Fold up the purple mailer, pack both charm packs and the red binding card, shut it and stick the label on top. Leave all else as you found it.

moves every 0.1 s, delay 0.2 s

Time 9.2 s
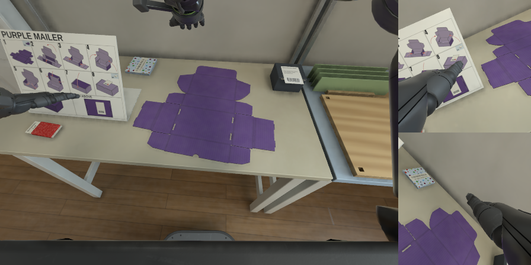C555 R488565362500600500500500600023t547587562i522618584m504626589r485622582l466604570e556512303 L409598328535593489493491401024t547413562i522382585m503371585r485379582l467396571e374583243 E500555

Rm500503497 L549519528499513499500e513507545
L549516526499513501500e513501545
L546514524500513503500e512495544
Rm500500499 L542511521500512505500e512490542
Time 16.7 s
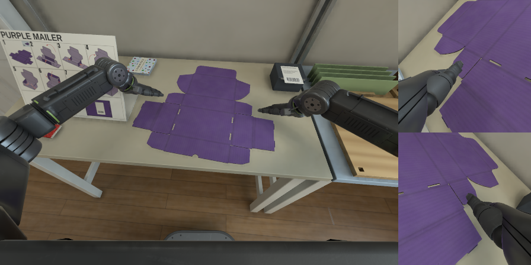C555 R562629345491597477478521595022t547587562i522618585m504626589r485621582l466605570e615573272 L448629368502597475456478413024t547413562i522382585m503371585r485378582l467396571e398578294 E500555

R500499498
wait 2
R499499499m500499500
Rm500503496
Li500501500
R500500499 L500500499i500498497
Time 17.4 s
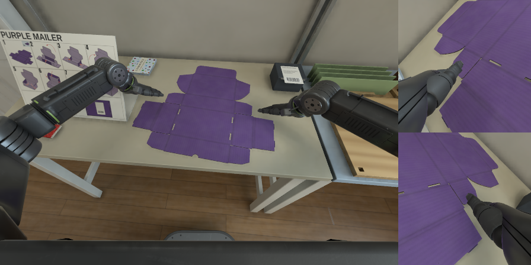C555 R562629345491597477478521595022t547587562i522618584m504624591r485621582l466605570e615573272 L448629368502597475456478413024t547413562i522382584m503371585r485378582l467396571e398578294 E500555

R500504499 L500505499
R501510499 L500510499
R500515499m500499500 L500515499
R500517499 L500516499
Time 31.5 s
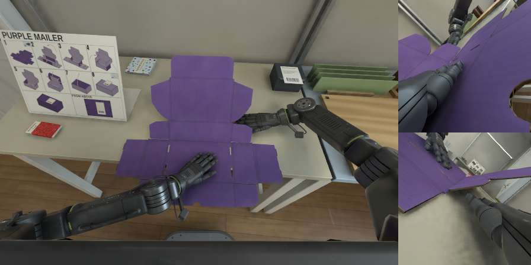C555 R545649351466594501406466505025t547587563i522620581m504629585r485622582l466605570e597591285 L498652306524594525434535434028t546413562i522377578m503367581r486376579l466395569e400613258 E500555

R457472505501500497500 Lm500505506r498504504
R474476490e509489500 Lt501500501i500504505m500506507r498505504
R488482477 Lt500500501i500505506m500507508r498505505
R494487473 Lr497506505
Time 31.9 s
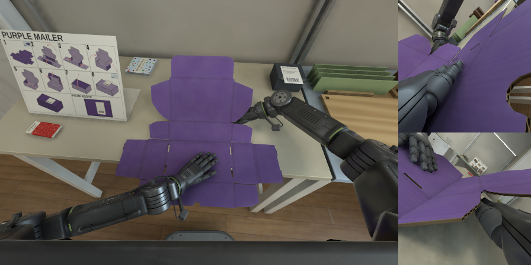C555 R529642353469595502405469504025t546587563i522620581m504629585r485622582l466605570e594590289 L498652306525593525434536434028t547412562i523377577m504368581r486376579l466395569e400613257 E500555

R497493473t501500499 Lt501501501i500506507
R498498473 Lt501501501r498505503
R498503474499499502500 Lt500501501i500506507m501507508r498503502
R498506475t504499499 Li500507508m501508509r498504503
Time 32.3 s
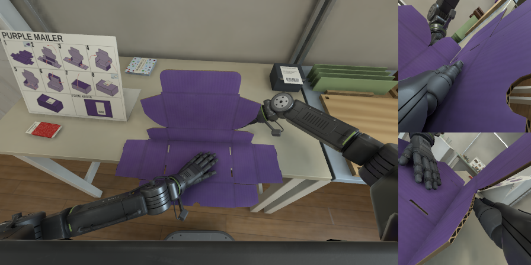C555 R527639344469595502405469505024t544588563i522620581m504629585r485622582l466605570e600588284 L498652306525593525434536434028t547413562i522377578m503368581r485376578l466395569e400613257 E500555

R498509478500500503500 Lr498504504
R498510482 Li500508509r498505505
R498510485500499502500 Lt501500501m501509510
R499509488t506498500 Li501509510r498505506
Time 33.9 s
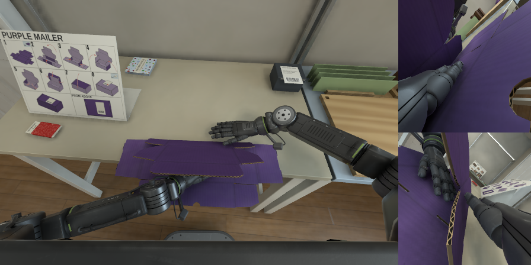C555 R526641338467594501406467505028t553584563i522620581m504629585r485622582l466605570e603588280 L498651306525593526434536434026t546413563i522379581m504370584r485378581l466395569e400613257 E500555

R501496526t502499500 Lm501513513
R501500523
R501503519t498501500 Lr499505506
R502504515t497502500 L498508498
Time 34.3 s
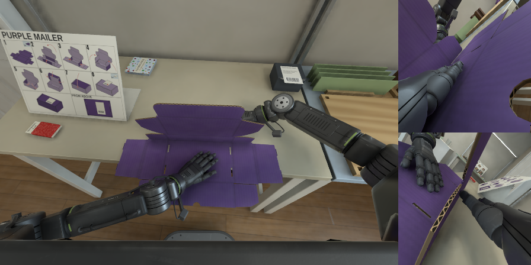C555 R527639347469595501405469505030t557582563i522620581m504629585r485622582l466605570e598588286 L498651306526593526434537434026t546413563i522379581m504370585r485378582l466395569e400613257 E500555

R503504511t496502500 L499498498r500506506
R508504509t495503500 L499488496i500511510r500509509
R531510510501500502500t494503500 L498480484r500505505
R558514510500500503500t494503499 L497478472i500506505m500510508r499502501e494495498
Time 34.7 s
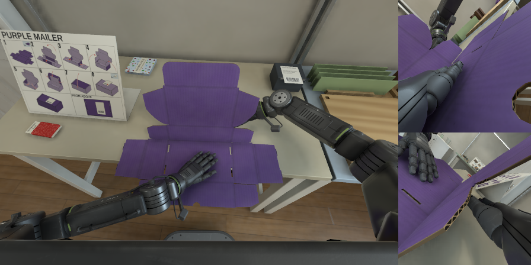C555 R528641351469595501405469505028t553584563i522620581m504629585r485622582l466605570e595589288 L498649306525594525434535434022t546413563i523383586m504374589r485382586l466395569e399612257 E500555

R581509504500500503500 L498483473i500501501m500505504r500497497
R589498496e518489489 L500490484i500493494m500494495r500495495
R585483486500504498500t499501500e534479478 Lm500490491r501495495
R573470480500508493500 Li500493493m500490490
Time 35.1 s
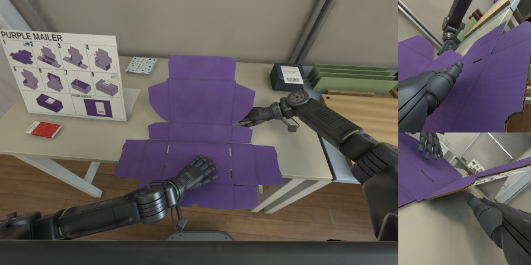C555 R552643353466594501406466504025t547587562i522620581m504629585r485622582l466605570e598588285 L497644298523595523433532433016t546413563i523388589m504382596r485382586l466395569e398611256 E500555

R553461476499512489500 Li500495495
R533459477498514488500 Lm500497496r500499499
R516470484498511491500
hold
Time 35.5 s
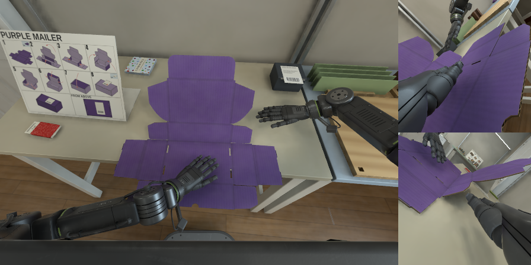C555 R573632346476597504404475516024t547587562i522620581m504629585r485622582l466605570e613578272 L497643298522595523433532433025t546413563i523379582m504372586r485379582l466395569e397611256 E500555

hold
R499500499
hold
R499499498
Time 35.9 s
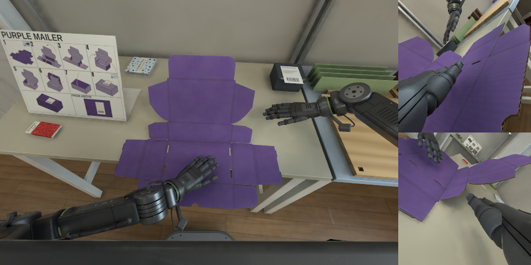C555 R575628345480598505404480521024t547587562i522620581m504629585r485622582l466605570e616574269 L497643298522595522433532433025t546413563i523379581m504372585r485378582l466395569e398611256 E500555

hold
hold
B497501499
B487504496
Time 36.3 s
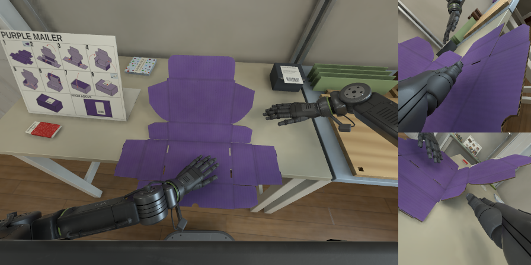C555 R575628345480598504405479521024t547587562i522620581m504629585r485622582l466605570e616574269 L497643298522595522433532433025t546413563i523379581m504372585r485378582l466395569e398611257 E500555

B472508492
B458511488
B448514485
B442517483
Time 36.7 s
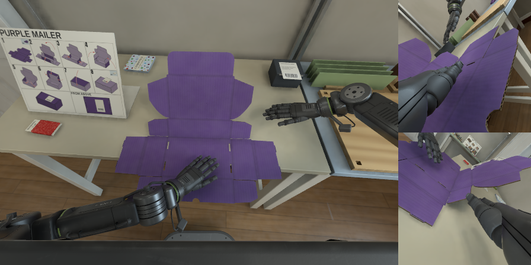C556 R574629343480598504404479521024t547587562i522620581m504629585r485622582l466605570e616574267 L497643297522595522433531433025t546413563i523379581m504372585r485378582l466395569e397611254 E500555

B440517483
B444516484
B451514486
B462511488
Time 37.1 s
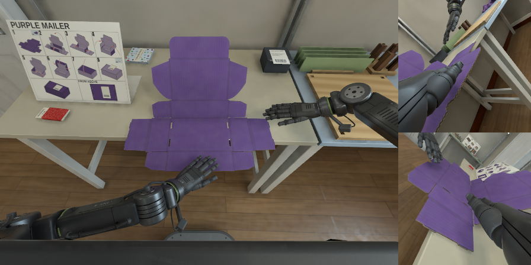C555 R575628345480598505404479521024t547587562i522620581m504629585r485622582l466605570e616574270 L497643298522595523433532433025t546413563i523379581m504372585r485378582l466395569e398611257 E500555

B476506493
hold
hold
hold
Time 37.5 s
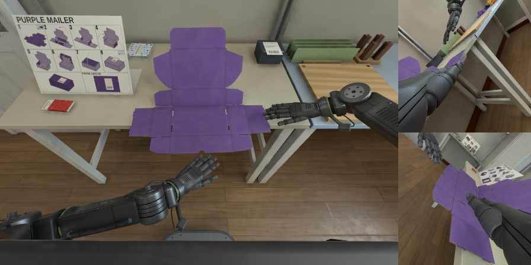C555 R575628345480598505404479521024t547587562i522620581m504629585r485622582l466605570e616575271 L497643299522595523433532433025t546413563i523379581m504372585r485378582l466395569e398611258 E500556

hold
hold
hold
R499499499t506497501i500499501
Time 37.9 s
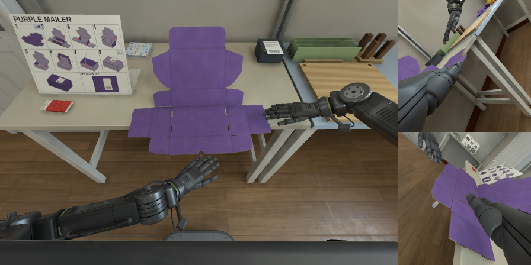C555 R575628344480598504404479521024t547587562i522620581m504629585r485622582l466605570e616574269 L497643298522595522433532433025t546413563i523379581m504372585r485378582l466395569e398611256 E500555

Rt522477511i498497504m500497503r500499501
Rt523448525i497493507m500494504r502497503l502500500
Rt502421533i496491507m500485505r503493504l505501500
Rt463410524m500486503r504493504l507501499
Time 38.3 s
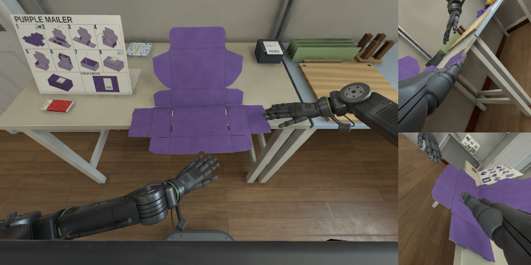C555 R575629345480598504404479521050t569558578i520616586m504624589r486620584l467604570e616574269 L497643298522595522433532433025t546413563i523379581m504372585r485378582l466395569e398611256 E500555

Rt444427506i498496502l506501499
Rt456456494m500496499r501496501
Rt477479490
Rt492492493
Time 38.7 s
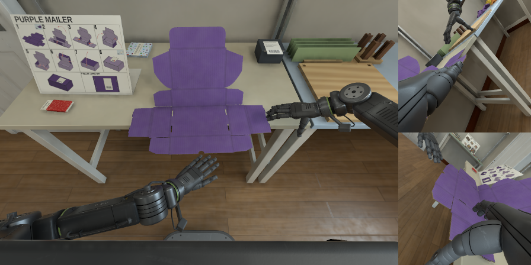C555 R575628345480598504404479521081t521477596i518610589m504612591r489613587l473605570e616574269 L497643298522595522433532433025t546413563i523379581m504372585r485378582l466395569e398611256 E500555

R497499500t497498498i500498502m500498502r500497502l501499502 L498501500
R485498507500497499500t498506505i500492507m500492507r500492507l502494507 L489510502503503496500
R467496517500494498500t499511508i500488509m500488509r500488509l502491510 L478521504507507492500
R445495526500491496500t500511508i500488509m500488509r500489509l502489510 L468531506510511489500
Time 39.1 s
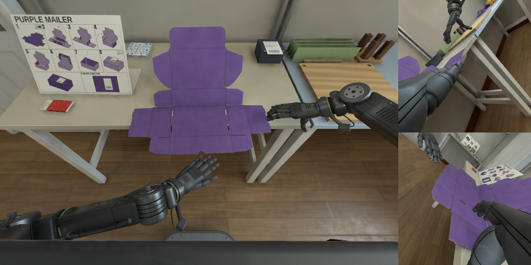C555 R573628345480598504404480521081t513471591i518608592m504609593r489609589l475604572e615575270 L496644298523595523433533433025t546413563i523379581m504372585r485378582l466395569e396611256 E500555

R428494531500489495500t500507505i500487508m500488508r500488508l501489509 L463535507510512489500
R419495531500490494500t500504502i500489506m500489506r500489506e455506553 L470533513507509492500
R416497528500492493500t500503502i500494504m500494503r500494503e451502551 L480526521504505495500
R414500523500495492500t500505502i500496502m500496502r500496502l500497502e449500546 L493516530
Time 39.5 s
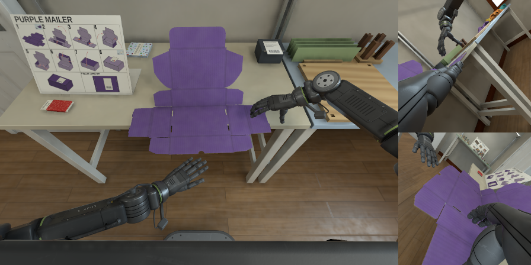C555 R549627356486599501401486508081t513482599i517591603m504592604r489592601l477590584e604579285 L486656302538588529430548447025t546413563i523379581m504372585r485378582l466395569e389605247 E500555

R414504518500498492500t500507504e446501541 L501508533
R412510511500499491500t500503500i500497501m500497500e443502535 L504503525
R414516505501500491500t500499500i500499500m500499500e441502530 L502500514
R437521500501500493500t500503501i500501500
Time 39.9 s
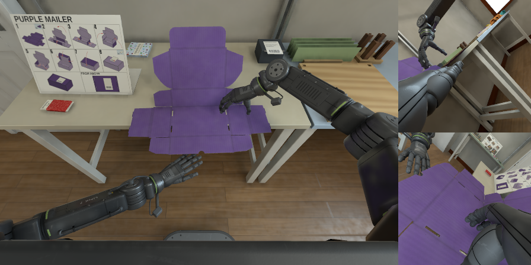C555 R523629362494600499400494505081t513488602i517589604m504589605r489590602l476588586e585578300 L485659312540587530431550448025t546413563i523379581m504372585r485378582l466395569e391606253 E500555

R466522498t500514504i500495502m500497501
R491522498t500503501i500501500m499500500
R500519498 L502498499
R502513499t500495499i500503499m500502500 L502492498499500501500
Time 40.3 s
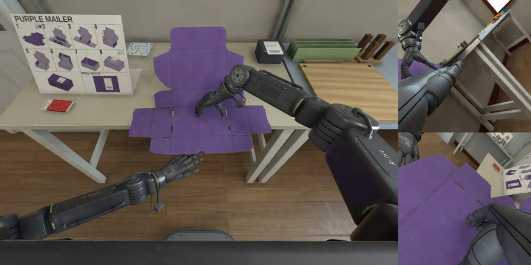C555 R507636363501600500400501505079t513495605i517586605m504587606r489590602l476588586e574581305 L485660313540587530431550448025t546413563i523379581m504372585r485378582l466395569e392606254 E500555

L500484498499500502500
L499477499497500503500
L498473500496500505500
Rm499502501 L498470502495500506500r499500500l500501501
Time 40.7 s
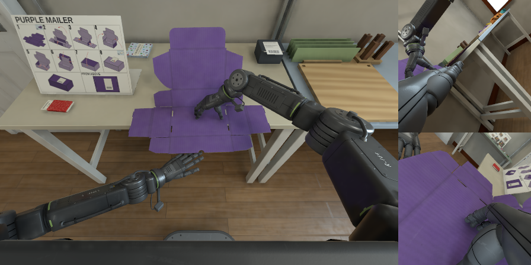C555 R507638363499600501400498505081t513490603i517589604m504588604r489590602l476588586e573582305 L485656313538588529430548447025t546413563i523379581m504372585r485379583l466395570e389603258 E500555

L498468504495501507500l500501501
Rm499502502 L497467509495501507500r500500499
L497467515495501508500l500500499
Rm498503502 L496469521494500509500l500499499
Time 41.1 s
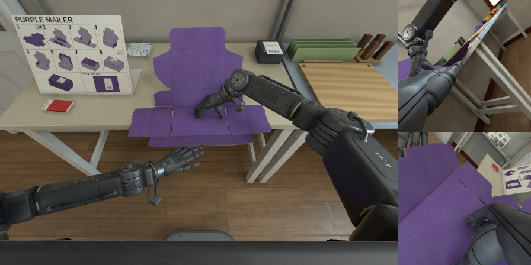C555 R507638364498600501400498505081t513490603i517589604m504588604r489590602l476588586e573582305 L484645315530593522426537444025t546413563i523379581m504372585r485379583l467400575e386594267 E500555

L496471527493501510500r500499499l499498497
L496477532493501510500r500499500e507465539
L495484535493500510500r499499500l498496495e510467537
Rm501502501 L494492535493500510500r498498497l497493493e512473532
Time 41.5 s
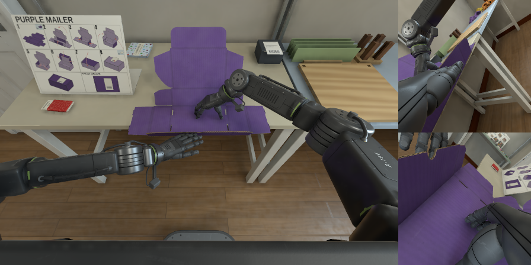C555 R507638364498600501400498505081t513491604i517589604m502590605r489590602l476588586e573582305 L482637322521597515422525442025t546413563i523379581m504372585r486380584l469402577e386582279 E500555

Rt500499499m502501501 L493498533494500509500r498500500l496493492e513479526
L494504527495500507500r498498498l496494493e512486520
L495507521497499505500r498498497l496497495
Rt500497499 L497507513r496498496l498499498
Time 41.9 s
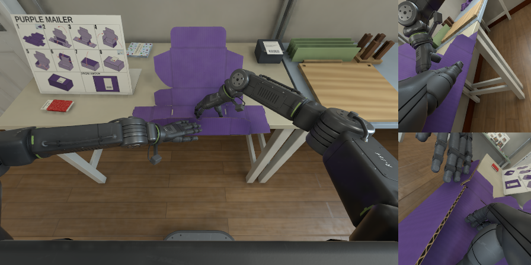C555 R507638364498600501400498505081t513491603i517589604m502590605r489590602l476588586e573582305 L480635332510599508420513441025t546413563i523379581m504372585r488379584l467395569e390574289 E500555

Rt500503501i500497501m501498501 Lr496500499l501502503
Rt500510503i500494502m501496501 Lr495499498
Rt500515503i500492502m501494501 L499501502r494499498l502502504
Rt500513503i500495501m501495501
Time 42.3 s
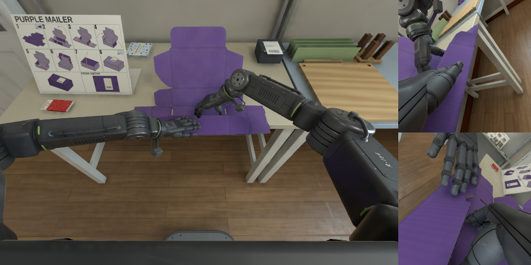C555 R507637364498600501400498505081t513491603i517587605m502590605r489590602l476588586e573582305 L479637335508599507420510441025t546413563i523379581m504372585r489378580l466395569e391573291 E500555

Rt500508502i500499500m501496501 Lr494500500
Rt500504501i500501500m501497501 Lr493501502l500500499
Rt500501500i500502499m501498501
Rt501500500i500502499 Lr493502503
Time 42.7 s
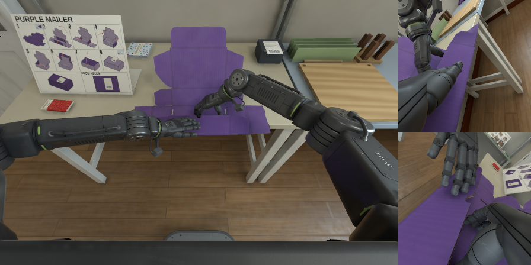C555 R507637364499600501400499505080t512494605i517584606m502590604r489590602l476588586e573582305 L479637335508599507420510441025t546413563i523379581m504372585r487376579l467396571e391573291 E500555

Rt500499500i500503499 L500501501r493502502l500499499
Rt500499500m502499501 L501497495500499499500r493503502
R501507498t500499500 L503493488501499497500r494504503l499499498
Rt500498500 L504493478503499494500r495502501l499499498
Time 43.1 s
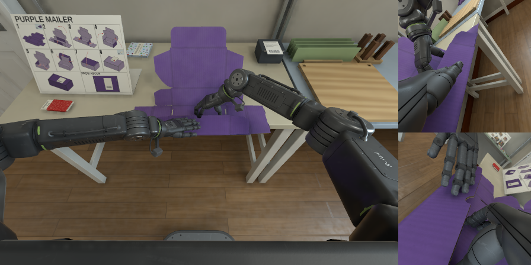C555 R507637364499600501400499505081t512493604i517584606m502590604r489590602l476588586e573582305 L480636335508599507420511441025t546413563i523379581m504372585r484378581l467397572e391573290 E500555

Rm501499501 L505496472505499492500
Ri500503499 L506503468506499491500r497499498l500499499
L507508467507500491500r498499497
L506513471506500491500r498498496l500499498
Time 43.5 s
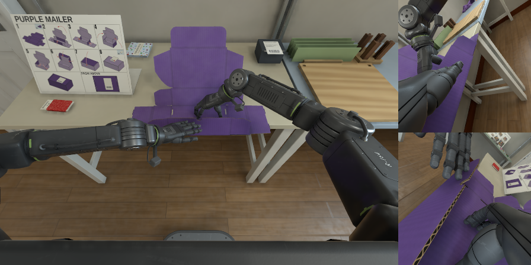C555 R507637363499600501400499505081t512492604i517585605m502589604r489590602l476588586e573582305 L481634326516598513421520442025t546413563i523379581m504372585r480381585l466397573e387578284 E500555

L504515476505500492500r502497495l500499498
L502516481504500493500r505497496
L501514483504500494500l500499499
L492500477501497498500r504500500
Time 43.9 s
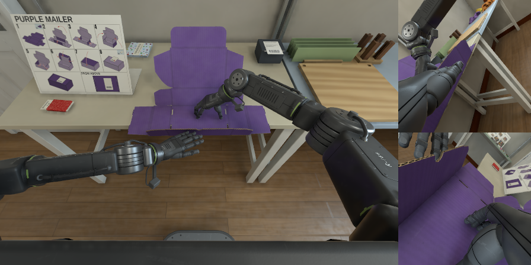C555 R507637363499600501400499505081t512492604i517587605m502589604r489590602l476588586e573582305 L483639318525595519424532443025t546413563i523379581m504372585r482380584l467398573e385586274 E500555

L480482470498494503500
L473464485495492506500r501500500l499499498
L471455510493491506500r500496495
L470456536492490506500
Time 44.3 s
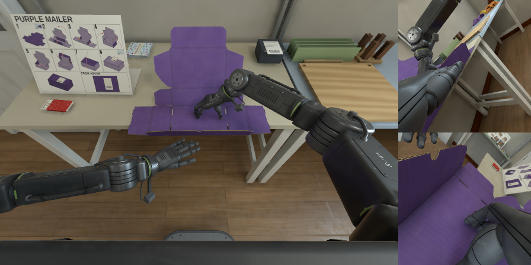C555 R507637363499600501400499505081t512492604i517587605m502589604r489590602l476588586e573582305 L478635310524595520427531439025t546413563i523379581m504372585r486383587l467396572e380584267 E500555

L467461548491489507500l500499499e492459515
L463467553491488507500
L460471555491487508500
L459474556491487508500l500499498
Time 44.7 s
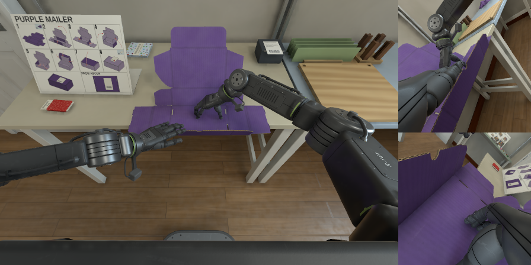C555 R507638363499600501400499505081t512492604i517587605m502589604r489590602l476588586e573582305 L466622323514598513434519428025t546413563i523379581m504372585r486381585l466397572e377571271 E500555

L459477557491486508500
L459481557491486508500
L460485557491486508500l500499499
L466493549493489507500
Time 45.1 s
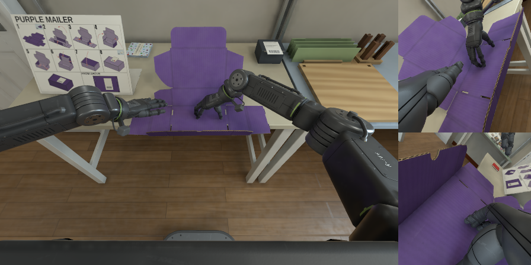C555 R507638363499600501400499505081t512492604i517587605m502589604r489590602l476588586e573582305 L452614343504600503445504416025t546413563i523379581m504372585r486381585l467397573e378564276 E500555

L474501538495491505500
L485504522l500499498
L493504510499497502500
hold
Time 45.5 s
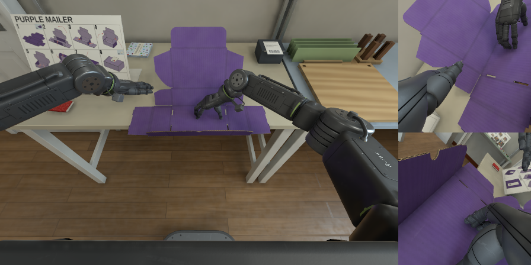C555 R507638363499600501400499505081t512492604i517587605m502589604r489590602l476588586e573582305 L441612357498600495455495411025t546413563i523379581m504372585r486380585l467396571e382563282 E500555

Ll500499499
hold
hold
Ll499499498
L501500500
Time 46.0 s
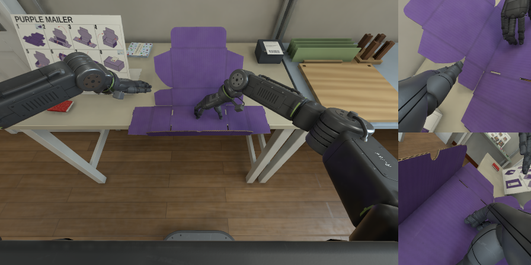C555 R507638363499600501400499505081t512492604i517587605m502589604r489590602l476588586e573582305 L441613358497600495456494410025t546413563i523379581m504372585r486380585l467396571e383564283 E500555

L501500501
Ll500499499
L501500500l500499499
hold
Lr500500499l500499499
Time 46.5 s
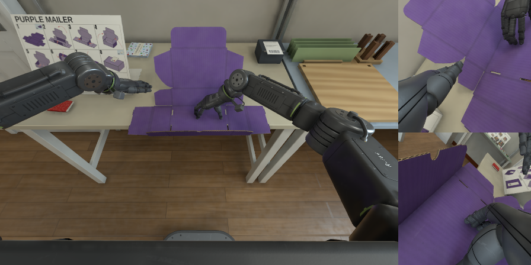C555 R507638363499600501400499505081t512492604i517587605m502589604r489590602l476588586e573582305 L441613358497600495456494410025t546413563i523379581m504372585r486380584l466397572e383564283 E500555

hold
Lt503501500r499496496
Lt518515506i499503502m500502502r500496496
Lt525542520i497506505m499506504r501499498l501500500
Lt511571531i496509507m499510505r503504502l504500500
